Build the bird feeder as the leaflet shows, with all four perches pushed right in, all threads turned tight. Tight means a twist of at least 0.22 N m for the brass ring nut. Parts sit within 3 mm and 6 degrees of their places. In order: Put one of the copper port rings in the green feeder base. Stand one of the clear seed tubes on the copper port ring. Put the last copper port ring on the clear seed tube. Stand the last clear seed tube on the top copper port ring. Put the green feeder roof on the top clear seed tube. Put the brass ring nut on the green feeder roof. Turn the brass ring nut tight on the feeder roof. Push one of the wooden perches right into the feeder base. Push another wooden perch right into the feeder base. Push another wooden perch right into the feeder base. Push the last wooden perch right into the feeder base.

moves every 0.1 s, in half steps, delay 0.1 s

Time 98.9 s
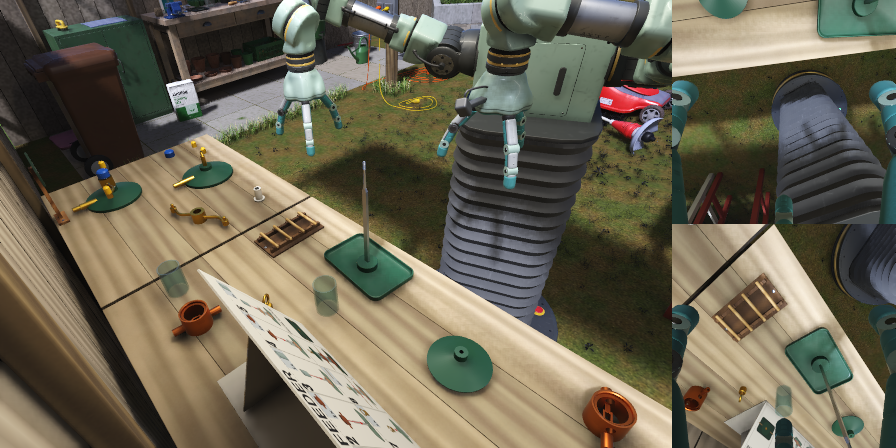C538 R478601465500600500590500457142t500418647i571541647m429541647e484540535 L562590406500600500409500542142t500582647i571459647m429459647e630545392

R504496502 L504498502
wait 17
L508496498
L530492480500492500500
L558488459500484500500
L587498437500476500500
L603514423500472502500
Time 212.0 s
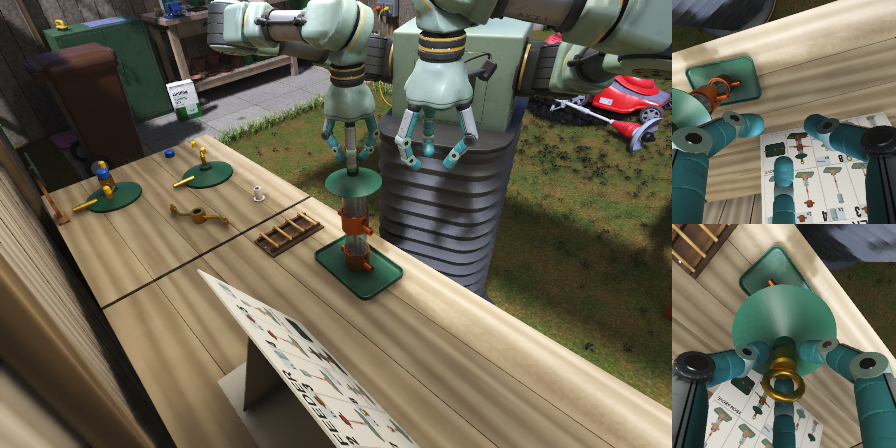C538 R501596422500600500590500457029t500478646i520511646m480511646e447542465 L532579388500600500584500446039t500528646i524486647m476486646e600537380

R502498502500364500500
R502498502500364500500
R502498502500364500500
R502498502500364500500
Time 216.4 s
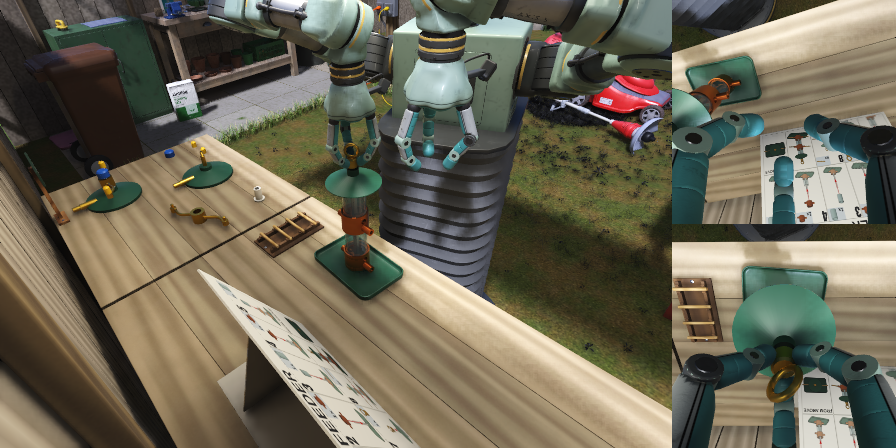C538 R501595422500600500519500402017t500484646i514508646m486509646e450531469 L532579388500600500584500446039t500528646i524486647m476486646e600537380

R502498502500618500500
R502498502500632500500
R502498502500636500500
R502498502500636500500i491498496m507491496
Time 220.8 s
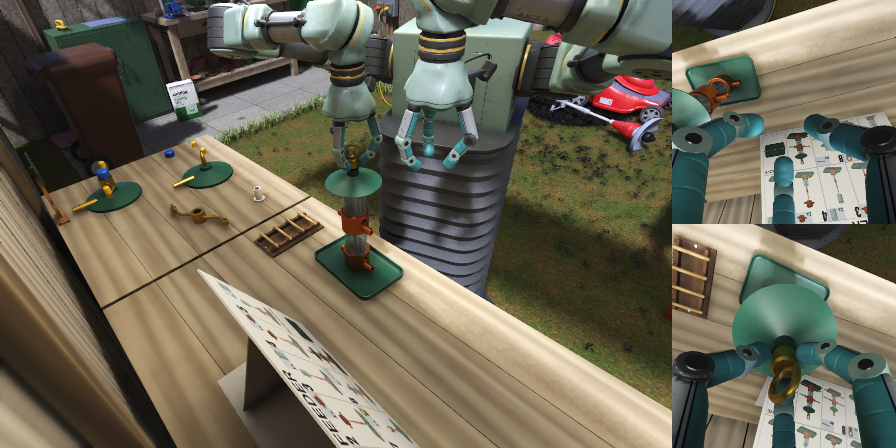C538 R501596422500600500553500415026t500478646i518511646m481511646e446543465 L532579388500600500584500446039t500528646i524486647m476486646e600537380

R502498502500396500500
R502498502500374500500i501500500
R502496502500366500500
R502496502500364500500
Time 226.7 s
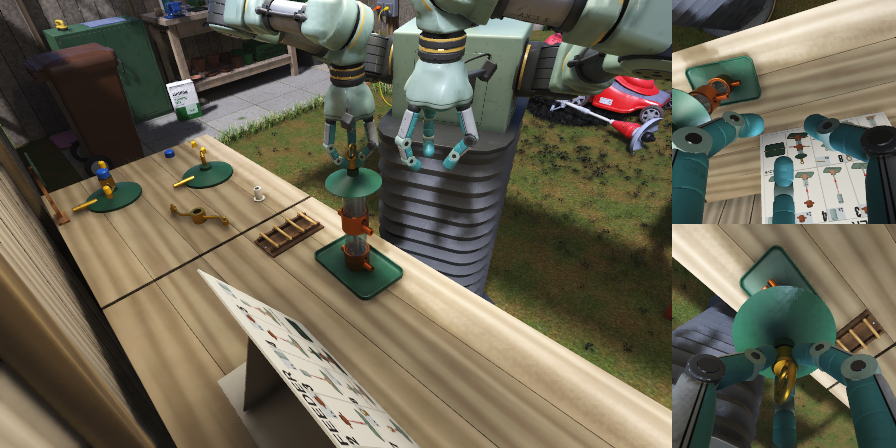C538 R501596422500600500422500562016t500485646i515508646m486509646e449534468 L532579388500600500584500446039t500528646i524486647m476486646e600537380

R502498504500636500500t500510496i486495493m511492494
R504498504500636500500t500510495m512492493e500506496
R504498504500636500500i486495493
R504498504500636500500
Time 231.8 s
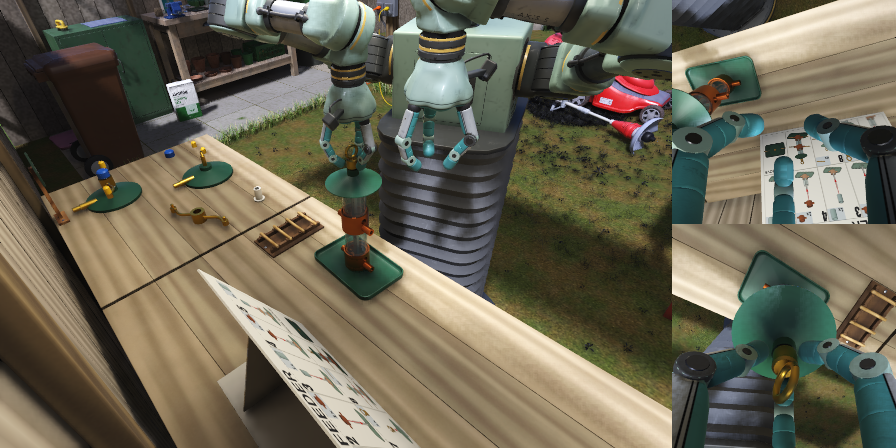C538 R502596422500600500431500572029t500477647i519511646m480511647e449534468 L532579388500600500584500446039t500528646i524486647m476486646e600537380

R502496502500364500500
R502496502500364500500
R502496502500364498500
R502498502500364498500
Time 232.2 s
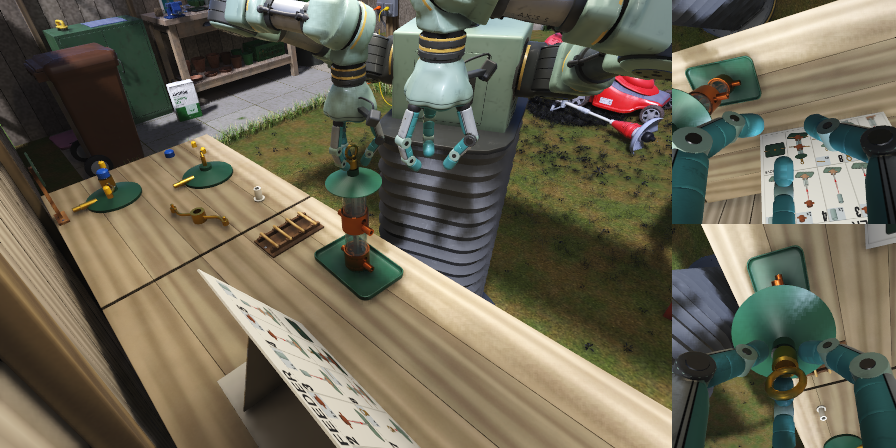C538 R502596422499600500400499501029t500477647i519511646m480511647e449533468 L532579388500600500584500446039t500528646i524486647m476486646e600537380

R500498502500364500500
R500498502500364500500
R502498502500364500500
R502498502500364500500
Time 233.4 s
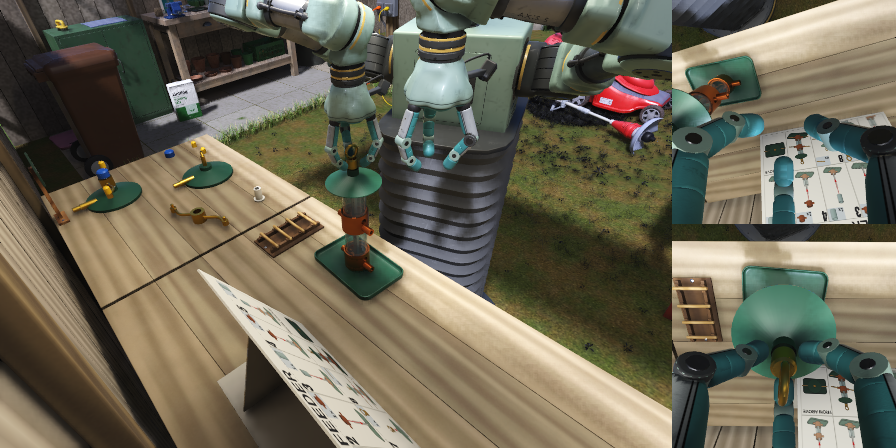C538 R502596422500600500522500402029t500477647i519511646m480511647e450531469 L532579388500600500584500446039t500528646i524486647m476486646e600537380

Rt500505499i497498500m504498500
Rt500506499i496498500
Rt500506500i496498500m505497500
Rt500504500i496498500m505497500
Rt500499500i496497500m501500500
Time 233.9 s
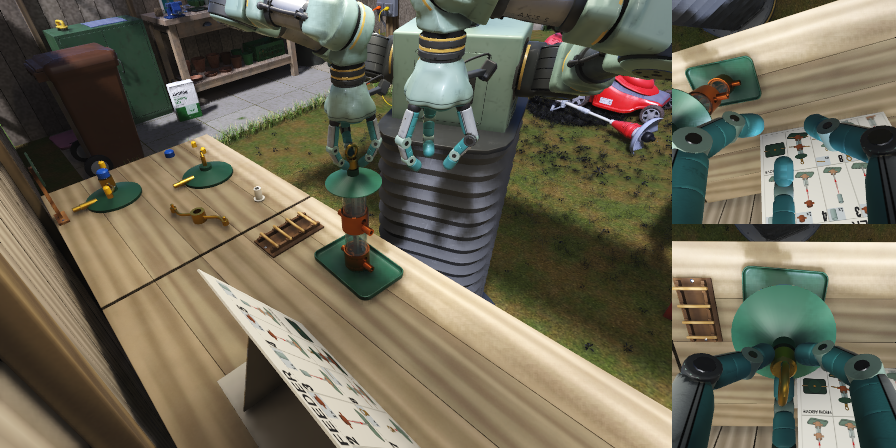C538 R502596422500600500521500402020t500483647i516509646m484509647e450531469 L532579388500600500584500446039t500528646i524486647m476486646e600537380

Ri496497500
Rt500503499i498499499m504497498
Rt500508498i493496496m510494496
R502498504500508500500t500510496i491495494m512493494
R502498504500544500500
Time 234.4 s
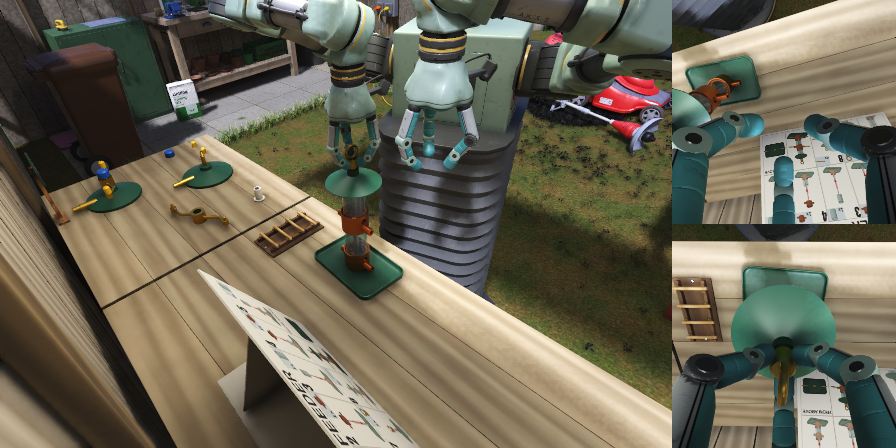C538 R502596422500600500521500402017t500483647i513508646m485509647e450531469 L532579388500600500584500446039t500528646i524486647m476486646e600537380

R502498502500586500500
R502496502500618500500t500507497
R502496502500630500500m510491495
R502496502500634500500
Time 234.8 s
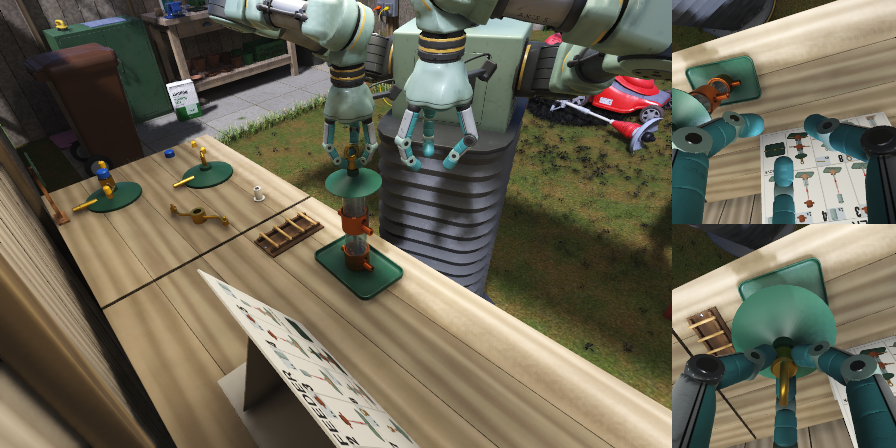C538 R501596422500600500474500404016t500484646i514507646m486510647e450531469 L532579388500600500584500446039t500528646i524486647m476486646e600537380

R502498502500636500500
R502498502500636502500
R502498504500636502500i490497496m509491494
R504498502500636502500
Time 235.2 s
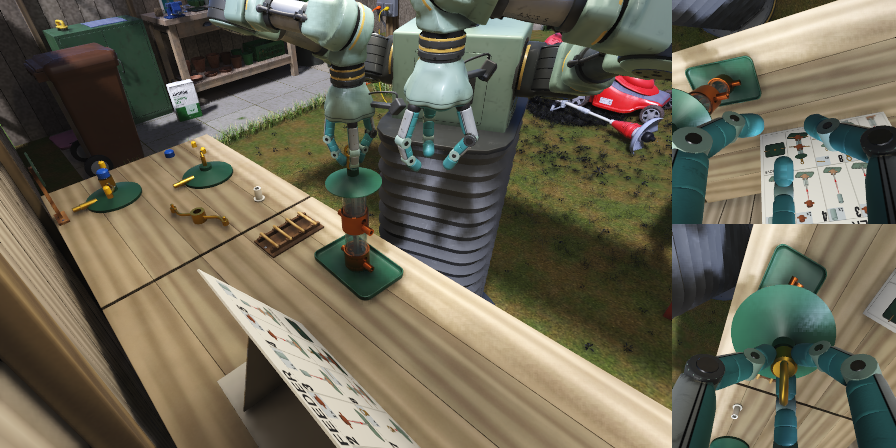C538 R501596422500600500413500450016t500484646i514507646m487510647e449532469 L532579388500600500584500446039t500528646i524486647m476486646e600537380

R502498504498636500500
R502498502500636500500
R502498504500636500500t500509496i488496494m510490493e498504498
R504498502500636500500t500508497i490497496m509491495
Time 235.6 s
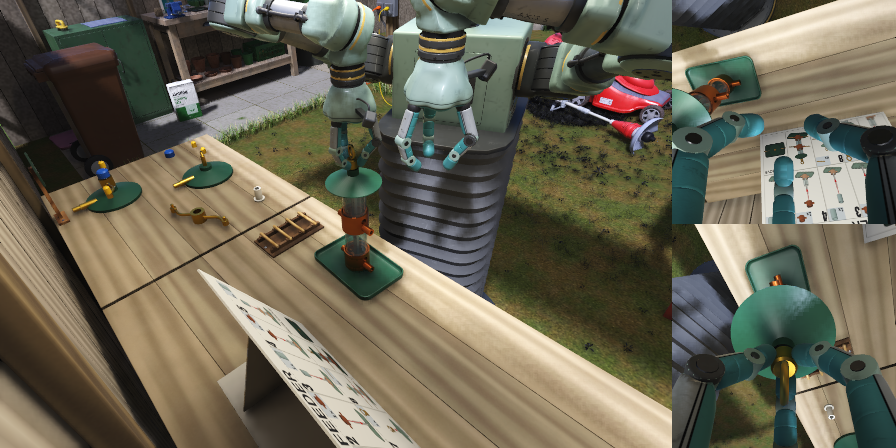C538 R501596422500600500404500527016t500484646i514508646m487510647e449534468 L532579388500600500584500446039t500528646i524486647m476486646e600537380

R504496504500636500500
R502498504500636500500t500509496i488496495m510490494
R502498504500636500500t500510495i486495493m511489492
R502498502500636502500t501511495i485495493m513488492
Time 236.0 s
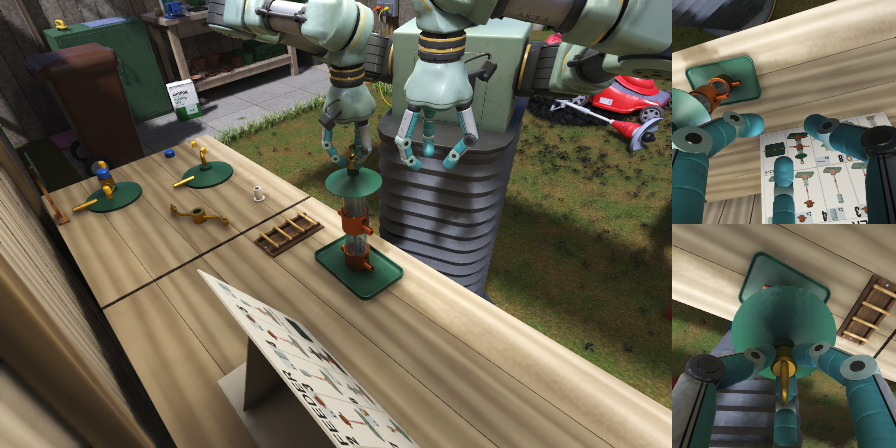C538 R501596422500600500451500587016t500484647i514508646m487510647e449534468 L532579388500600500584500446039t500528646i524486647m476486646e600537380

R504498502500636502500
R504498502500636500500i486495493
R504498502500636500500t501510495i488496494m511490493
R504498502500636500500t501511494i486496493m513489492
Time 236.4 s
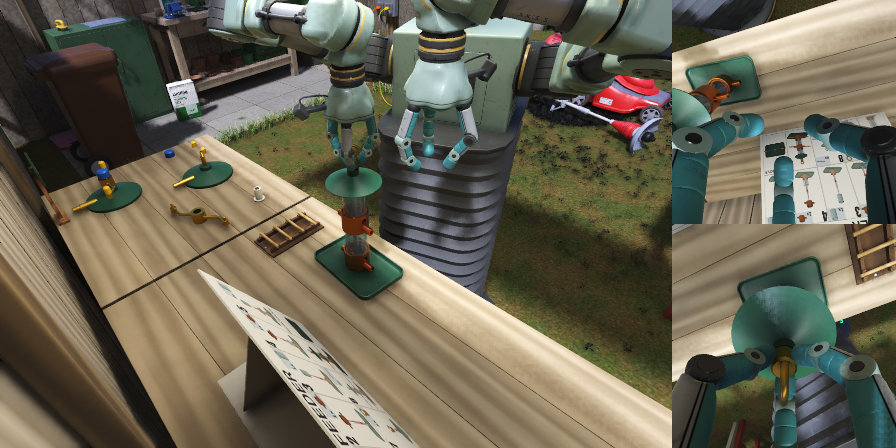C538 R501596422500600500528500596016t500484647i514508646m487509647e448536467 L532579388500600500584500446039t500528646i524486647m476486646e600537380

R504498502500636500500t501511494
R504498502500636500500t501510496i488497495m511490494
R504498502500636500500t501511495i487496494m512489492
R504498502500636500500t501512495m513489492
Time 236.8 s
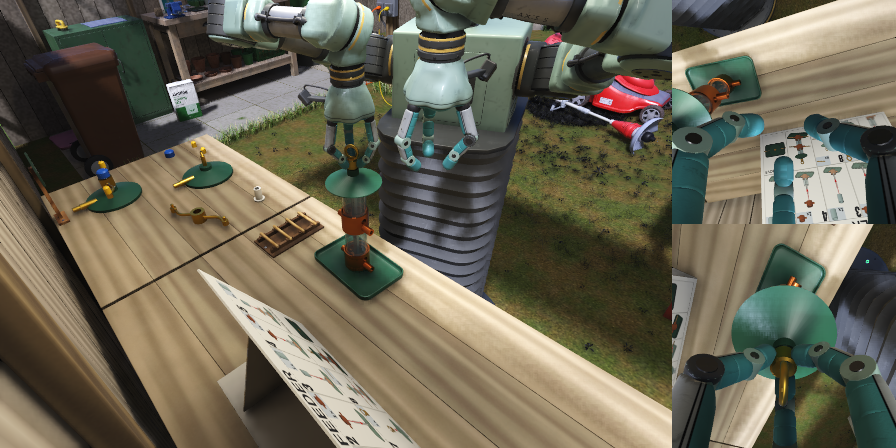C538 R501596422500600500588500548016t500484646i513508646m486509647e447538467 L532579388500600500584500446039t500528646i524486647m476486646e600537380

R504498502500636500500e500510494
R502498502500636500500t501511495i488497495m512490493
R502498502500638500500t501512494i487496494m513489492
R502498502500638500500t501510495i489497495m511490493
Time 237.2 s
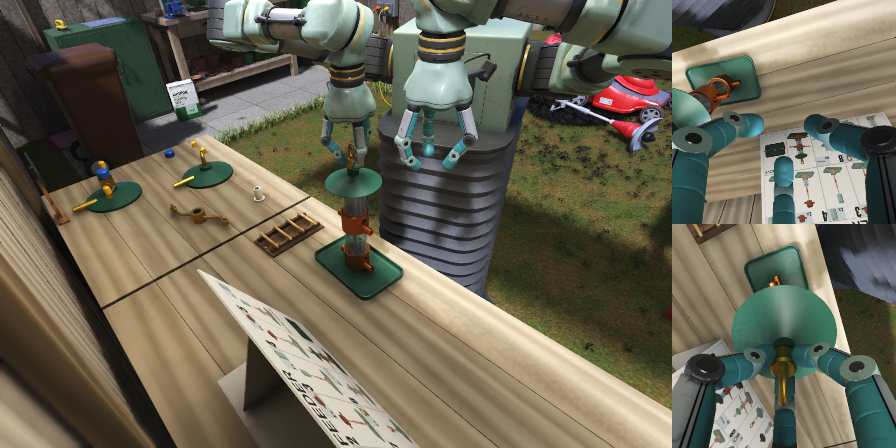C538 R501596422500600500596500472016t500484646i513508646m486509647e447540466 L532579388500600500584500446039t500528646i524486647m476486646e600537380

R502498502500630500500t501508496i491498496m509491494
R502498502500592500500t501508496
R502498502500550500500t501508496m510491494
Rt501508496
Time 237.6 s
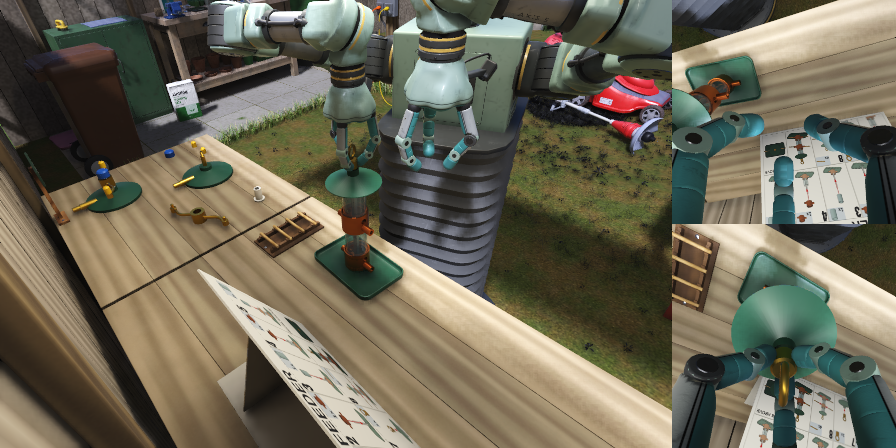C538 R502596422500600500558500418016t500484646i513508646m486509647e447542465 L532579388500600500584500446039t500528646i524486647m476486646e600537380

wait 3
Rt500504498i496499498m505496497
Rt500501500i499500500m501500500
Rt500499500i501501500m499501500
Rt500497500i502501500m498501500
Rt500496500i503502500m497501500
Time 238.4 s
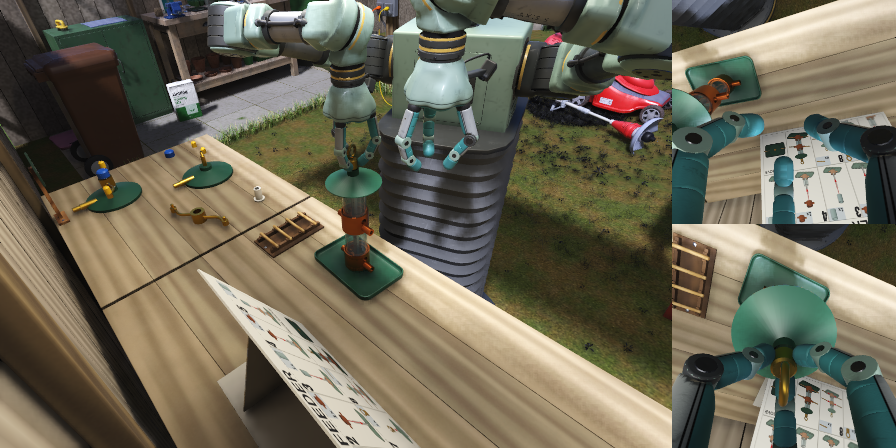C538 R501596422500600500554500416019t500483647i514509647m484510647e446542465 L532579388500600500584500446039t500528646i524486647m476486646e600537380

Rt500496500i504502500m496502500
Rt500497500i504502500m497501500
Ri503501500
hold
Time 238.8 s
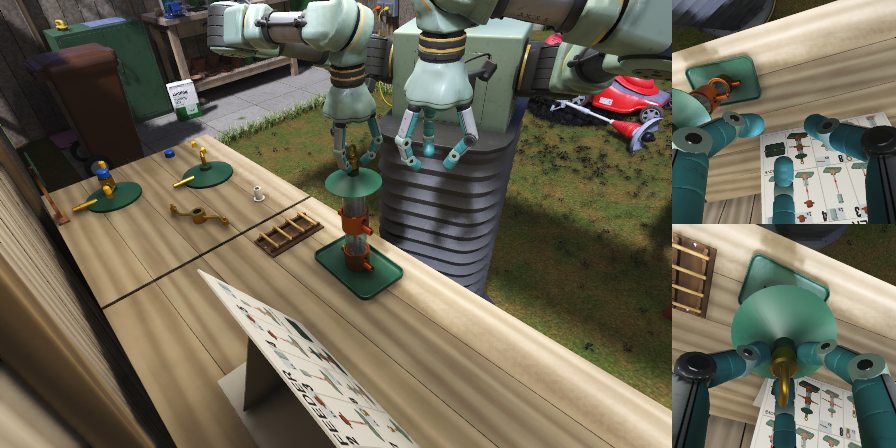C538 R501596422500600500554500416028t500478646i519511646m481512647e446543465 L532579388500600500584500446039t500528646i524486647m476486646e600537380

hold
R502498502500476500500
R502498502500434500500
R502496502500396500500
R502496500500374500500
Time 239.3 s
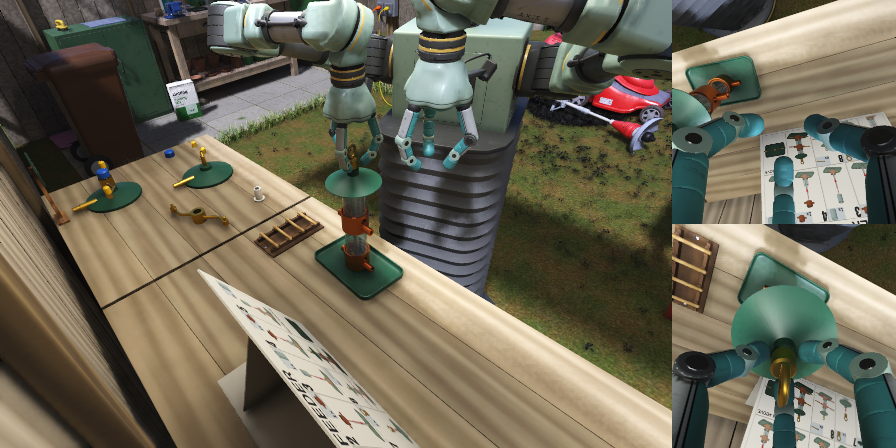C538 R501596422500600500565500424029t500478646i519511647m480512647e447542465 L532579388500600500584500446039t500528646i524486647m476486646e600537380

R502496502500366500500
R502498502500364500500
R502498502500364500500
R502498502500364500500
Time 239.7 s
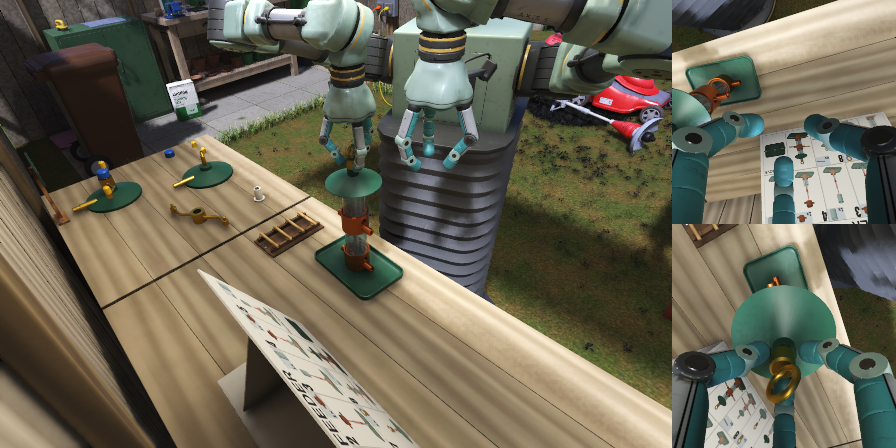C538 R502596422500600500599500488029t500478646i519511647m480512647e447540466 L532579388500600500584500446039t500528646i524486647m476486646e600537380

R502498502500364500500
R502498502498364500500
R502498502498364500500
R502498502500364500500
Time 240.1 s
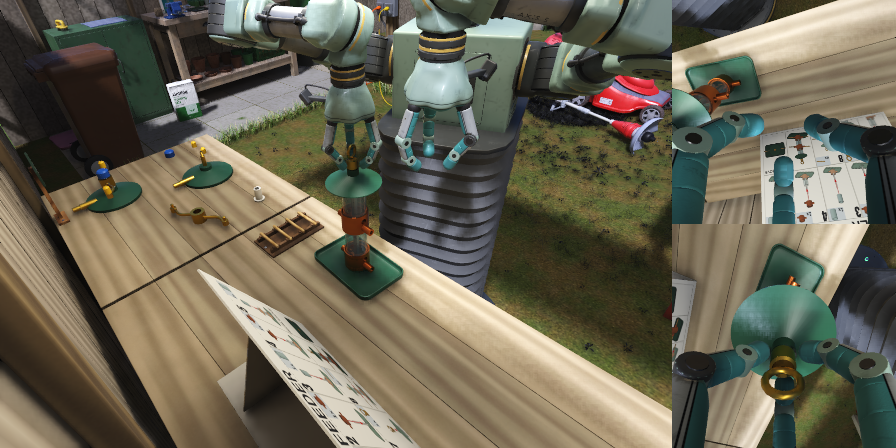C538 R502596422500600500578500562029t500478646i519511647m480512647e448538467 L532579388500600500584500446039t500528646i524486647m476486646e600537380

R502498502500364500500
R502498502500364500500
R502498502500364500500
R502496502500364500500
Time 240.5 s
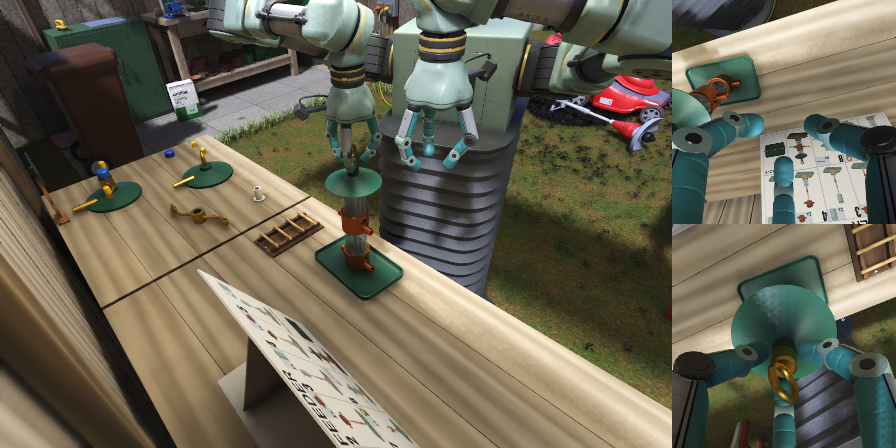C538 R502596422500600500511500599029t500478646i519511647m480512647e448536467 L532579388500600500584500446039t500528646i524486647m476486646e600537380

R502496502500364500500
R502496502500364500500
R502498502500364500500
R502498502500364500500
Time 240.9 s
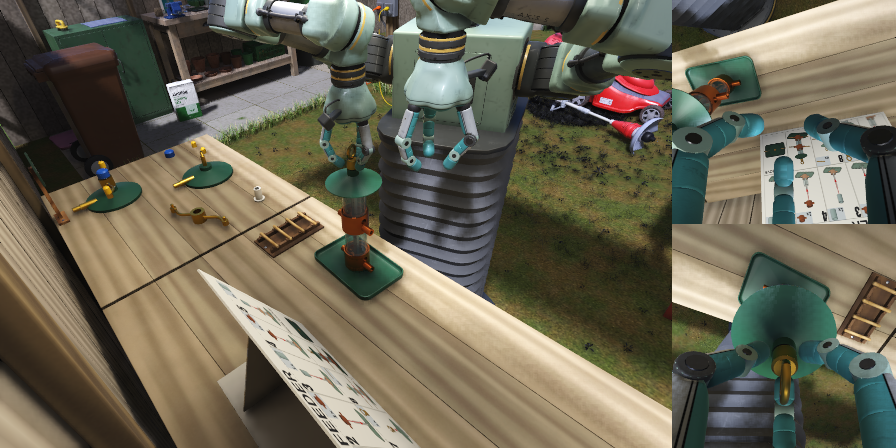C538 R502596422500600500437500578029t500478646i519511647m480512647e449535468 L532579388500600500584500446039t500528646i524486647m476486646e600537380

R502498502500364500500
R502498502500364500500
R502498502500364500500
R502498502500364498500
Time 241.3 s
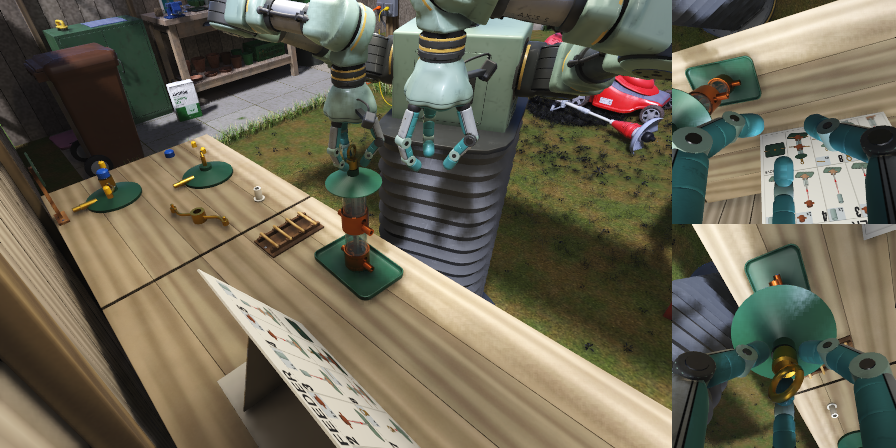C538 R502596422500600500400499510029t500478646i519511647m480512647e449533468 L532579388500600500584500446039t500528646i524486647m476486646e600537380

R502498502500364498500e504492502
R502498502500364500500
R502498502500364500500
R502498502500362500500
